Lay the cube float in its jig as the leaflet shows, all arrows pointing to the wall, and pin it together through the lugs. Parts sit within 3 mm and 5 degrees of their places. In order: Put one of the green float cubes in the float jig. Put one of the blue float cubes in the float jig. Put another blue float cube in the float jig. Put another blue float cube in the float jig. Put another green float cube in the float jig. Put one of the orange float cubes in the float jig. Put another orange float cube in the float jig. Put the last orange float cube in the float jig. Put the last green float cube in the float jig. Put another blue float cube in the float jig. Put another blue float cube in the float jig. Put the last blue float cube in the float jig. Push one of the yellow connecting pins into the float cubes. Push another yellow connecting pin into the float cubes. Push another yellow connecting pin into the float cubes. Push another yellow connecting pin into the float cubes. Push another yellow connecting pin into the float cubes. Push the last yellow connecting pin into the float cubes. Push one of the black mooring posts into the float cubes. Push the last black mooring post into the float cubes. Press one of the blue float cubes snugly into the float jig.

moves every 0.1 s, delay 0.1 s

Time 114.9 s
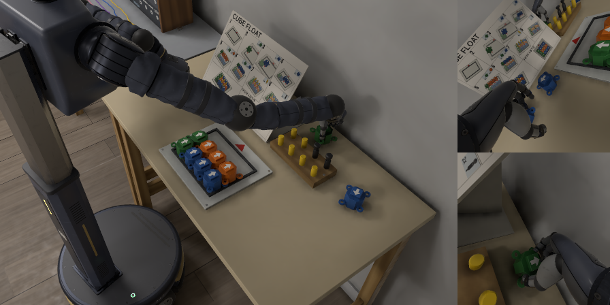C547 R583760517500600500534500594033t515513624i515579625m506544570r490540562l479539556e508692461 L456750560500600500401500488041t515492624i515415626m506457574r490460566l478461559e366700604

R483464487500499500500
R470468479500498500500m500500497r500501497l500501498
R458480473501497500500
R449492472501497501500e484480436
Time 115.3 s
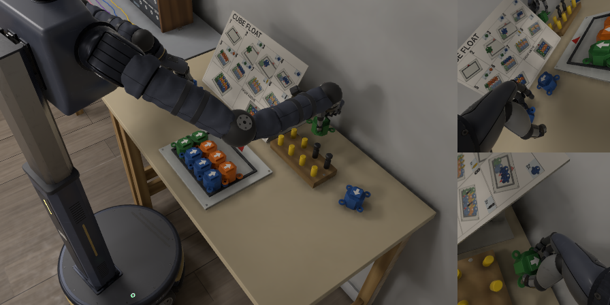C547 R576746512501600499533501594033t515513624i515579625m506544566r490540559l479540554e507690441 L456750560500600500401500488041t515492624i515415626m506457574r490460566l478461559e366700604

R445499475500497501500t501509499m500501498r499501499l500501498e485470443
R444500480500497501500e487462452
R444500486500497501500
R444500491500497501500
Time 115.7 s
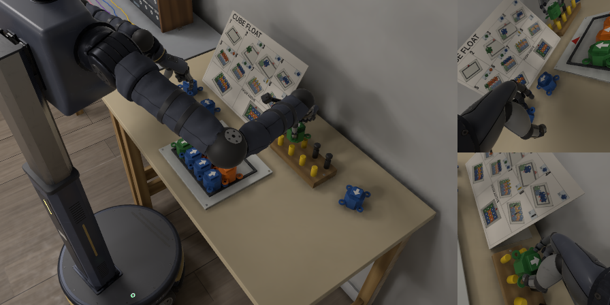C547 R556744501502600499529500596033t515514624i515579625m506544564r490541557l478541552e500677416 L456750559500600500401500488041t515492624i515415626m506457574r490460566l478461559e366700604

R444500497500497501500
R444501502500497501500
R444501508501497501500
R444500513501497501500
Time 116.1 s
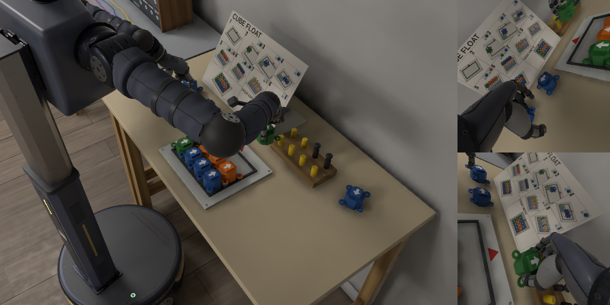C547 R531744499501600499525500597033t515514624i515579625m506545564r490542557l478541551e500659409 L456750560500600500401500488041t515492624i515415626m506457574r490460566l478461559e366700604

R443500518500497501500
R444500523500497501500
R450500526500497501500
R458501525
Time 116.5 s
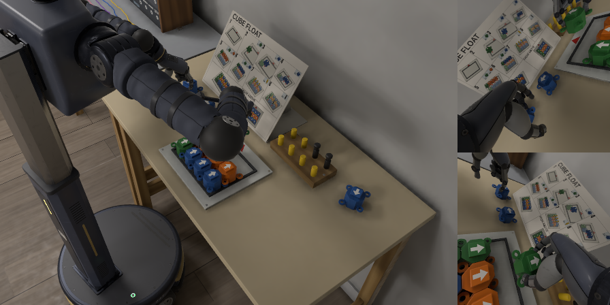C547 R503744506500600500520500598033t515514624i515579625m506545564r490542557l478541551e498665409 L456750560500600500401500488041t515492624i515415626m506457574r490460566l478461559e366700604

R472501518500498500500
R486501510
R495501504
hold
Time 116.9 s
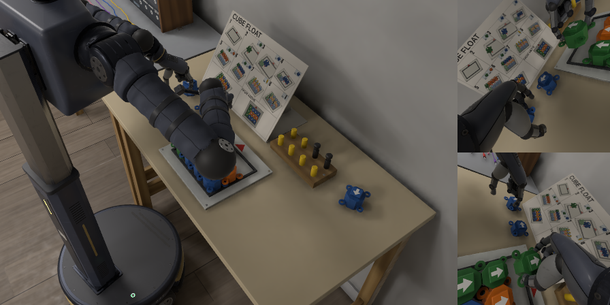C547 R490744514501600500517500599033t515514624i515579625m506545564r490542557l478541551e495682412 L456750560500600500401500488041t515492624i515415626m506457574r490460566l478461559e366700604

R500500499
hold
hold
hold
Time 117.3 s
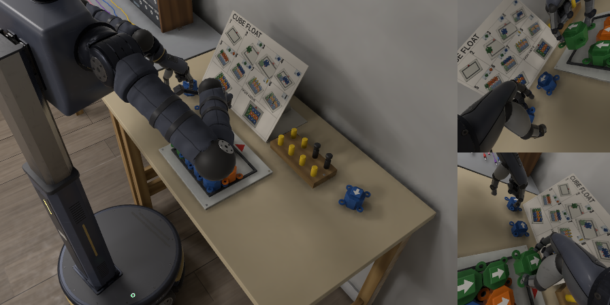C547 R490745514500600500517500599033t515514624i515579625m506545564r490542557l478541551e495683412 L456750560500600500401500488041t515492624i515415626m506457574r490460566l478461559e366700604

hold
R500510500
R500521500
R500527500
R499526500
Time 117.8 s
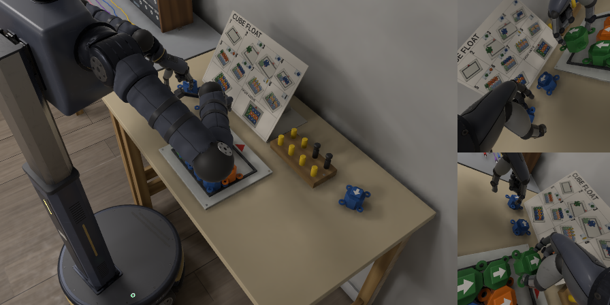C547 R490749515500600500517500599033t515514624i515579625m506545564r490542557l478541551e493685412 L456750560500600500401500488041t515492624i515415626m506457574r490460566l478461559e366700604

R497517499
R495507498
R495502498
R497502498
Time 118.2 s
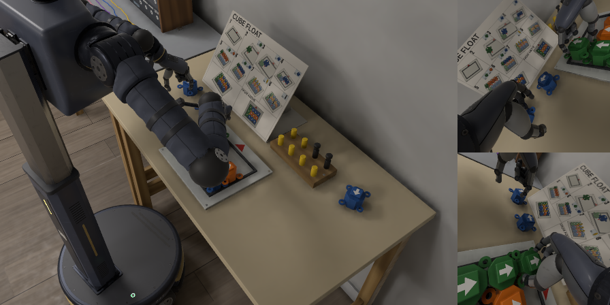C547 R489757514500600500517500599033t515514624i515579625m506545564r490542557l478541551e491690412 L456750560500600500401500488041t515492624i515415626m506457574r490460566l478461559e366700604

R499503499
R499505500
R499506501
R500506501
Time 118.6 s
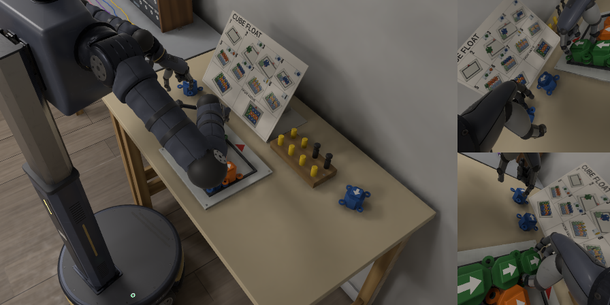C547 R488758514500600500517500599033t515514624i515579625m506545564r490542557l478541551e490691412 L456750560500600500401500488041t515492624i515415626m506457574r490460566l478461559e366700604

R500503501
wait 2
Rt501504500i500496500
R500499500t500499500i500499500
Rt500498500i500502500 L502500499500497500500
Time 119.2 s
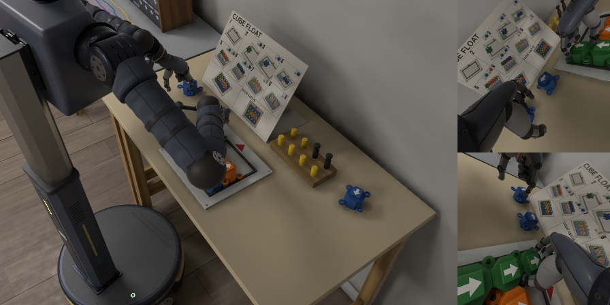C547 R488760514500600500517500599033t515514624i515579625m506545564r490542557l478541551e489692413 L456750560500600500401500488041t515492624i515415626m506457574r490460566l478461559e366700604

R500498500t500497500i500503500 L506500498500492500500
R500493500t500497500i500504500 L513501495500482500500
R501487500t500496500i500504500 L519503493500472500500
R503476499500501500500t500498500i500503500m500499504r500500502l500499503 L525503490500464500500e538523464
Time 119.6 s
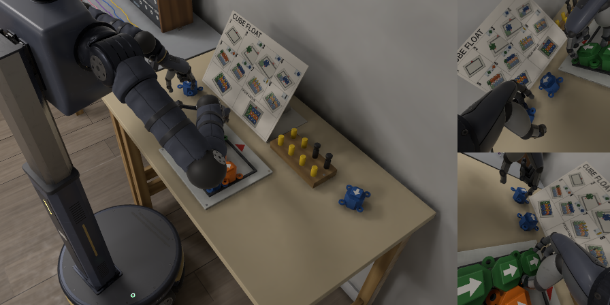C547 R488759514500600500517500599038t515510624i515582626m506545564r490542557l478541551e490691412 L459751559500600500403500474041t515492624i515415626m506457574r490460566l478461559e370703600

R508468499500502500500m500499507r501497504 L528502489500460500500e546520457
R522473499500505500500m500498508r500499506l501497504 L529502489500459500500e548516452
R538483497500509500500m500500506r500500504l501499504 L529503489501459501500e548510450
R552492494500512501500m500500504r500501503l501499504 L527502490501461501500e548496458
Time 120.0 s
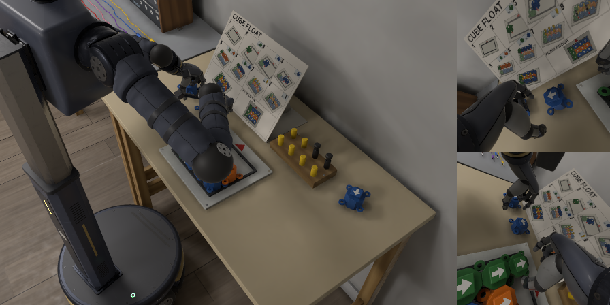C547 R493747514501600500521500598041t516508624i515585626m506543570r490540561l478540554e494683412 L470752554500600499433499426041t515492624i515415626m506457574r490460566l478461559e387712583

R560498491500514501500r500500502 L523502491501467500500e544484470
R562500488500516500500r500500502l500500502 L515501494501478500500e530484482
R560499486500516499500r500500502 L507500497500488500500e516490491
R557499483500516499500l500500501 L502499500500495500500
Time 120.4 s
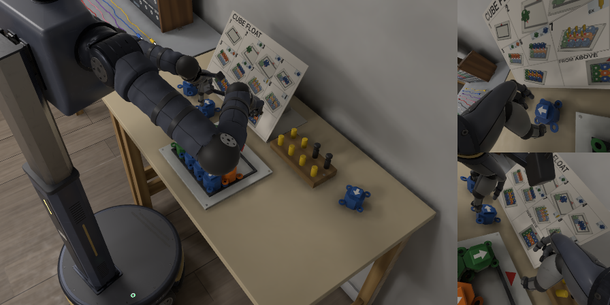C547 R514746511499600500538501593041t516508624i515585626m506543574r490540564l479539558e497676411 L480753551500600500472500404041t515492624i515415626m506457574r490460566l478461559e405708569

R556499480500516499500
R555500477500515499500
R553500474500515499500
R552500471500516500500
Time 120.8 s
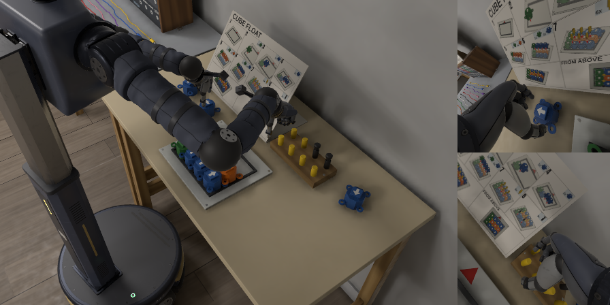C547 R543745501500600500561500579041t516508624i515585626m506543574r490541566l479539559e498674411 L481753550500600500479500402041t515492624i515415626m506457574r490460566l478461559e407707568

R550500468500516500500
R547500465500515499500
R545499462500515499500
R544499459499516499500
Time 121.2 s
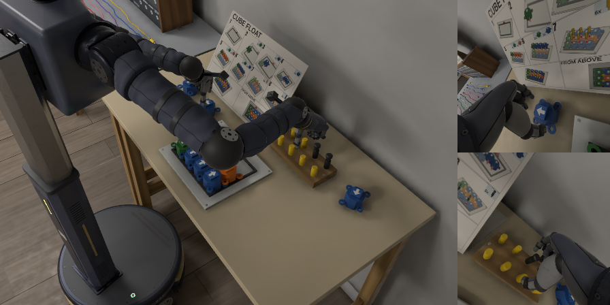C547 R565745487499600500578500562041t516508624i515585626m506543574r490541566l479539559e499673412 L481753550500600500479500402041t515492624i515415626m506457574r490460566l478461559e407707568

R543500457499516499500
R542502454500516500500
R539505452500515500500
R534512453499514499500
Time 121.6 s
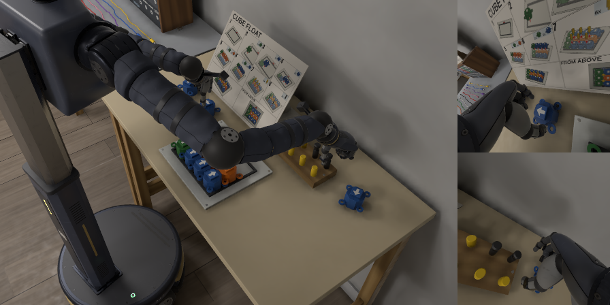C547 R582745471500600500590500544041t516508624i515585626m506543574r490541566l479539559e499675414 L481753550500600500479500402041t515492624i515415626m506457574r490460566l478461559e407707568

R528518458499513499500
R519516471499508499500
R509511485499504499500
R503505495
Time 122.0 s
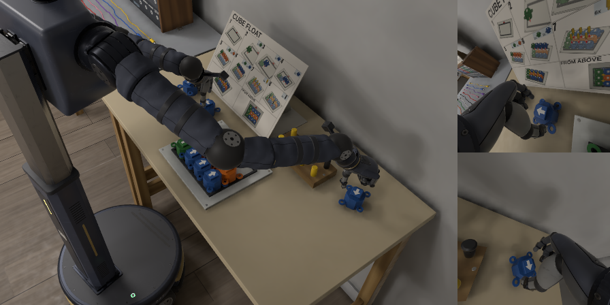C547 R597752451500600500597500525041t515508624i515585626m506543574r490541566l479539559e501682419 L481753550500600500479500402041t515492624i515415626m506457574r490460566l478461559e407707568

R500501499 L499500500
R499500500500500500500
R500500500
hold
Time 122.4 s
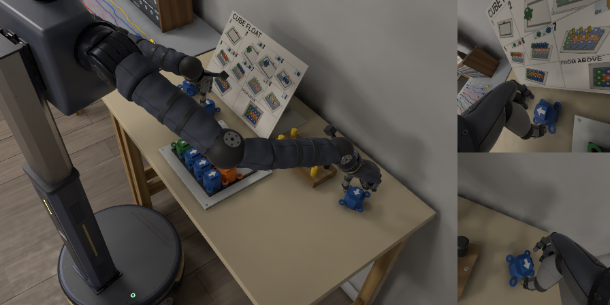C547 R598753449500600500597500523041t515508624i515585626m506543574r490541566l479539559e501683420 L481753550500600500479500402041t515492624i515415626m506457574r490460566l478461559e407707568

hold
L500505500
L500510501e501498503
L500514501e503495505
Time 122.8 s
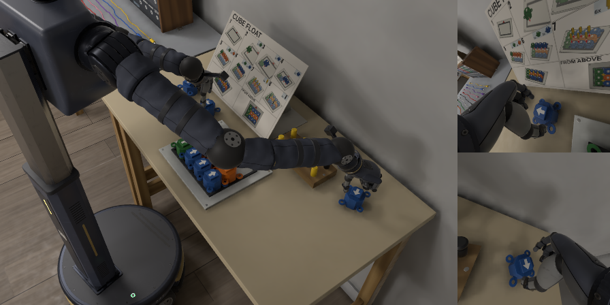C547 R598753449500600500597500523041t515508624i515585626m506543574r490541566l479539559e501683421 L481754550500600500479500402041t515492624i515415626m506457574r490460566l478461559e407707568

L501515501e503495504
L500513501t500495500i500504500m500500499r500500499e501498501
L500510500t500497500i500503500m500500501r500500501e499501499
L499506500t500495500i500504500e499501499
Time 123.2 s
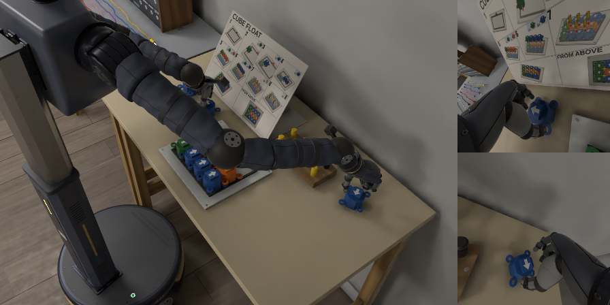C547 R598753449500600500597500523041t515508624i515585626m506543574r490541566l479539559e501683420 L481760551500600500479500402040t515491624i515415626m506457574r490460566l478461559e408706569

L499503500t500496500i500505500m500500501r500500501
L500501500
Lt500501500i500501500
Lt500496500i500504500m500500499r500500499l501500499
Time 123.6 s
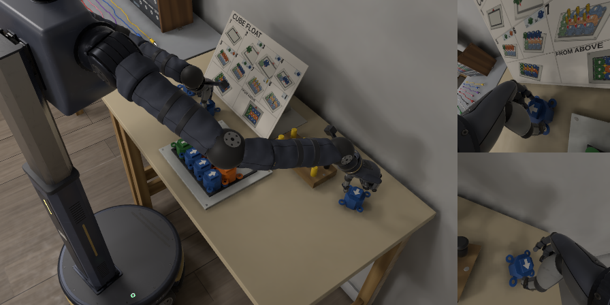C547 R598753449500600500597500523041t515508624i515585626m506543574r490541566l479539559e501683421 L481762551500600500479500402034t515487624i515420626m506457575r490460566l478461559e408706569

Lt501492499i501507499m500500497r500500497l501500497
L499499500
L499495500t501491499i501509499m500500497r500500497
L500488500501501499500m500500497r500500497l501500498
L501475498501504499500m500500497r500500497l501499498
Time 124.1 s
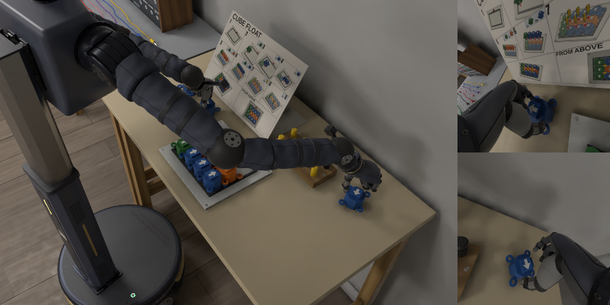C547 R598753449500600500597500523041t515508624i515585626m506543574r490541566l479539559e501683421 L481761551500600500479500402033t515486624i515421625m506457572r490460564l479461557e407706569

L503465496500510500500m500500497r500500497l500499498e507482517
L506465491500521500500m500500497r500500497l500500498e509474524
L509473486500530501500m500500497l500500498e505476523
L510485483500536501500e498487518
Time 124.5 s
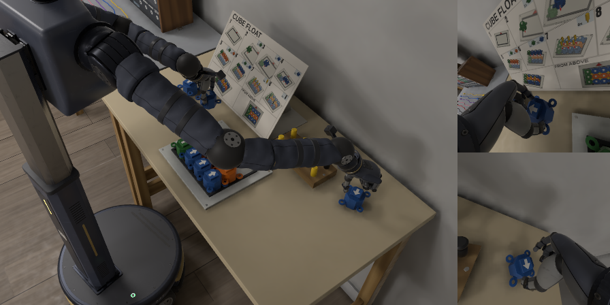C547 R598753449500600500597500523041t515508624i515585626m506543574r490541566l479539559e501683421 L483748548501600501462501407032t515486624i515421625m506457568r490460560l479460554e410699576

L511494482500539500500m500500497r500499498l500499499
L511499482500541500500
L512499482499540500500
L511500483499536500500m500499499r499499499l500499499e498487513
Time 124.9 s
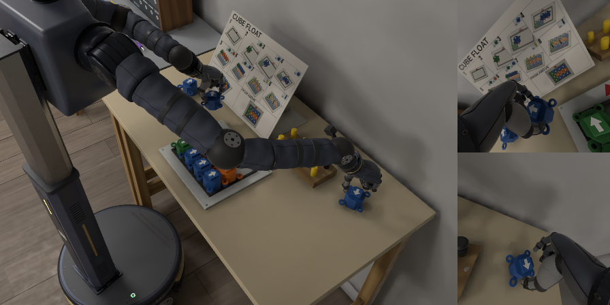C547 R598753449500600500597500523041t515508624i515585626m506543574r490541566l479539559e501683420 L488744541500600501418500443032t515486624i515421625m506457564r490459558l479459552e409694583

L509500486499531499500
L507499491500521499500
L503500495500511500500r500498499
L501500498499505500500
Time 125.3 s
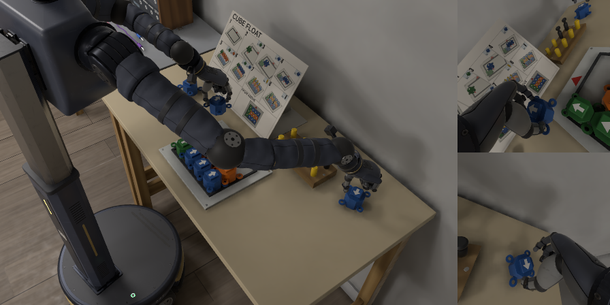C547 R598753449500600500597500523041t515508624i515585626m506543574r490541566l479539559e501683421 L491744535500600501402500483033t515486624i515421625m506456563r490459557l478459552e408689587

hold
hold
hold
B500500496
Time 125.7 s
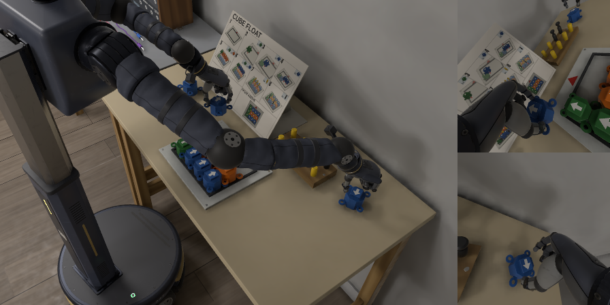C547 R598753449500600500597500523041t515508624i515585626m506543574r490541566l479539559e501683421 L492744534500600500401500490033t515486624i515421625m506456563r490457556l478458551e408689587

B500500482
R499500499 L500499499 B500500464
R499500497 B500500449
B500500440
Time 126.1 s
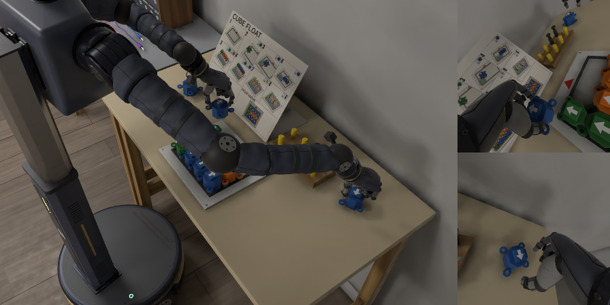C547 R595753438500600500598500518041t515508624i515585626m506543574r490541566l479539559e497683414 L494744529500600500400500495033t515486624i515421625m506456563r490457556l478458551e414689586

R500500497 L500500498 B500500438
B500500444
B500500456
R499499503 B500500473
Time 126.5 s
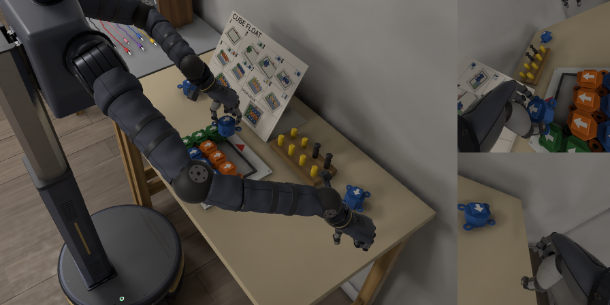C547 R583753399500600500600500500041t515508624i515585626m506543574r490541566l479539559e482683395 L500744507500600500401500513033t515486624i515421625m506456563r490457556l478458551e431689578

R500499503 B500500490
R501499503 L500499503
hold
hold
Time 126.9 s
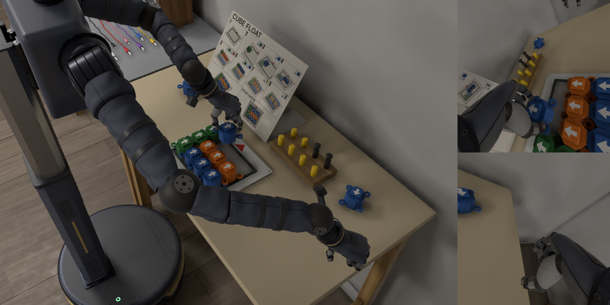C547 R579753390500600500600500495041t515508624i515585626m506543574r490541566l479539559e478683390 L501744502500600500402500518033t515486624i515421625m506456563r490457556l478458551e436689576

hold
hold
hold
hold
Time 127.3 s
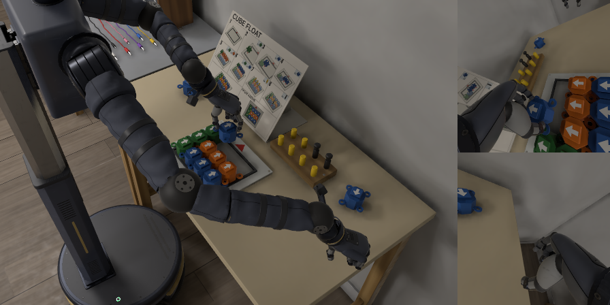C547 R579753391500600500600500495041t515508624i515585626m506543574r490541566l479539559e478683390 L501744502500600500402500518033t515486624i515421625m506456563r490457556l478458551e435689576

R501499504
R503499510500499500500
R507500523500497500500
R511500536500495500500
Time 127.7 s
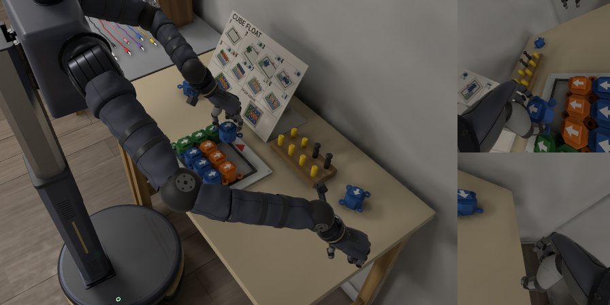C547 R579753393500600500600500496041t515508624i515585626m506543574r490541566l479539559e478683391 L501744502500600500402500518033t515486624i515421625m506456563r490457556l478458551e435689576

R515500547500493500500
R517500554500492500500
R518499556500492500500
R518499555500493500500
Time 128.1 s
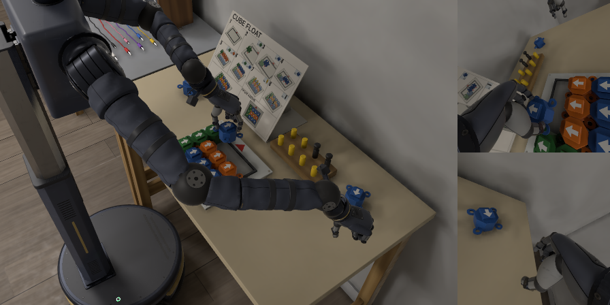C547 R586753412500600500600500506041t515508624i515585626m506543574r490541566l479539559e484688400 L501744502500600500402500518033t515486624i515421625m506456563r490457556l478458551e435689576

R518499555500493500500
R517500555499492500500
R516500550499493499500
R513499541500495499500
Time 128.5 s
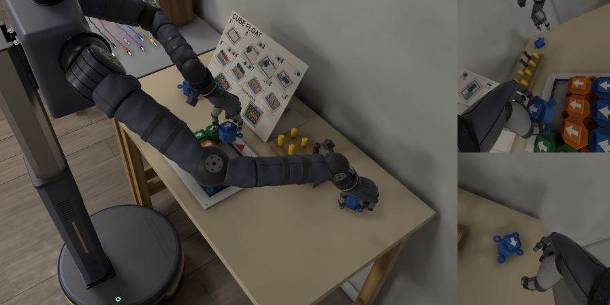C547 R592753433499600500599501516041t515508624i515585626m506543574r490541566l479539559e493691417 L501744502500600500402500518033t515486624i515421625m506456563r490457556l478458551e435689576

R509499526500497500500
R504500513500498500500
R501500505
hold
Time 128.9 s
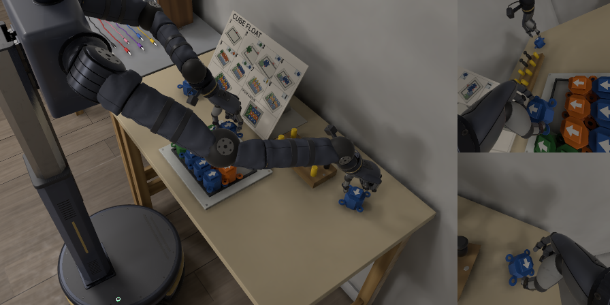C547 R598753449499600499597501523041t515508624i515585626m506543574r490541566l479539559e498690428 L501744502500600500402500518033t515486624i515421625m506456563r490457556l478458551e435689576

hold
hold
hold
R500504499 L500510500
R500509499 L500520500500500501500e494515494
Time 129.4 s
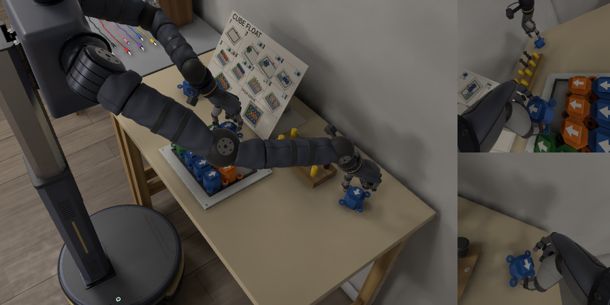C547 R598753450500600500597500523041t515508624i515585626m506543574r490541566l479539559e498690428 L501744502500600500402500518033t515486624i515421625m506456563r490457556l478458551e435689576

R500514500 L500525500e490522492
R500515500t500501500 L498525500e490519493
R500513500t500506500i500495500r500500499 L493517501
R500509501t500504500i500497500r500499500 L488507502
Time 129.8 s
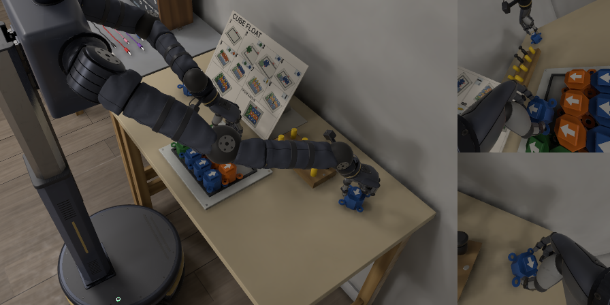C547 R598759449499600500597501523041t515508624i515585626m506543574r490541566l479539559e499690432 L501754502499600500402499518033t515486624i515421625m506456563r490457556l478458551e432697573

R499506501t500505500i500496500 L488503502
Rt500504500i500495500r500500501 L491502501
R500501500 L496503500
Rt500501500i500498500 L499505500
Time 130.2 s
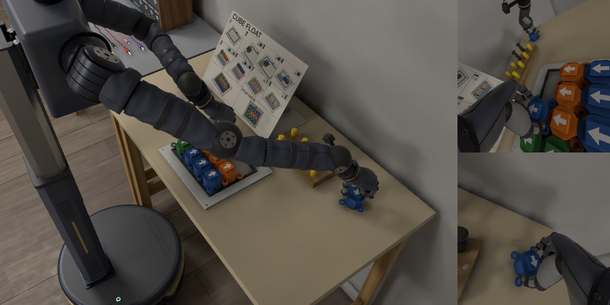C547 R598761449500600500597500523035t515513624i515581626m506543574r490540566l479539559e499690434 L497756503499600500402499518033t515486624i515421625m506456563r490457556l478458551e429699575

Rt500505500i501495500m500500499r500500498l500500499 L500506500
Rt500508499i501493499m500500497r500500497l501500497 L500505500
Rt500509499i501492499 L500503500
Ri500492499m500500497r500500497
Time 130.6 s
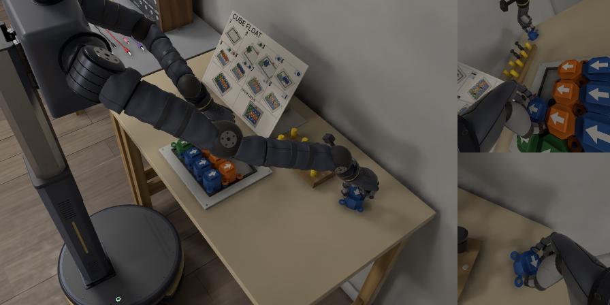C547 R598761449500600500597500523033t515514624i515580626m506543573r490540565l479539558e499690435 L496759503499600500402499518033t515486624i515421625m506456563r490457556l478458551e429700575

Rm500500497r500500497l501500497 Lt499492499
Rm500500497
R500499500m500500497r500500497 Lt500494500i501506500
R500495500m500500497r500500497l500501498 Lt500498500i500502500
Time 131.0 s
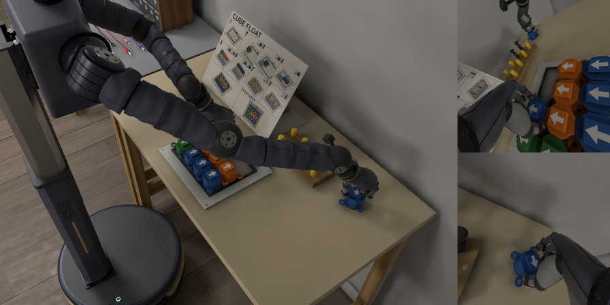C547 R598761449500600500597500523032t515514624i515580625m506543569r490540561l480539555e499690435 L496759503499600500402499518033t515486624i515421625m506456563r490457556l478458551e428700575

R499488500 L500499501t501501500i500499500
R496475500500497499500m500500497r500501498 L500498501t501502500i500498500
R491465500501493500500m500501498l500501499 L500497500t501503500i500497500
R478465502501484500500 L499494499t500504500i500496500
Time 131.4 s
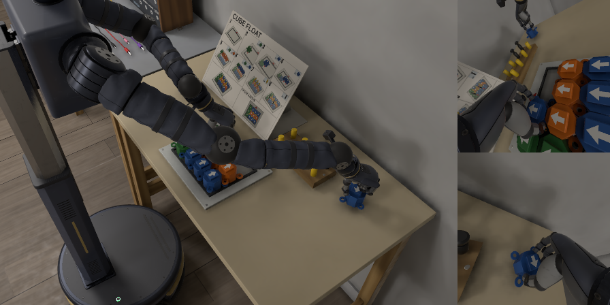C547 R597756449500600500597500525032t515514624i515580625m506543566r491540558l479540553e497691429 L496759503499600500402499518035t515488624i515419625m506456563r490457556l478458551e428700575

R465472504500473500500m500501499r499501499e482497454 L499490500500500499500i500496500m500500501r500500501l500500501
R455484507500465500500 L499485501m500501505r500502503
R450494510501461501500 L499481503m500501507r500503504l501502505
R449498512501459501500r500501499l500501499 L495487513500499500500m500501507r500502507l500501504
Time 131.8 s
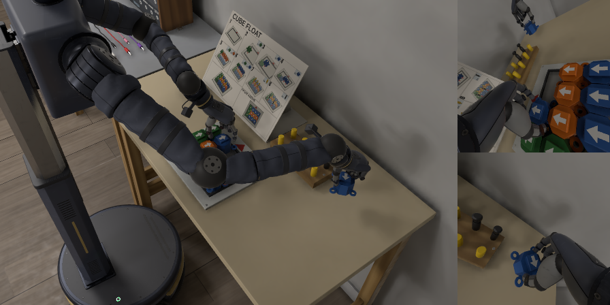C547 R584745451501600499582500558033t515514624i515579625m506545564r490541557l479541552e490690410 L496755503500600500402500518041t515492624i515415626m506456565r490458557l478458552e429699576

R451499514500459501500 L490495525500498500500m500500506e490496523
R452499516500459501500 L484499539500496500500r500500504l500500502e481496533
R452499518501459501500 L479500550500495500500r500500502e472496540
R452499520501459501500 L477500555499495500500r500500502l500500502e466495542
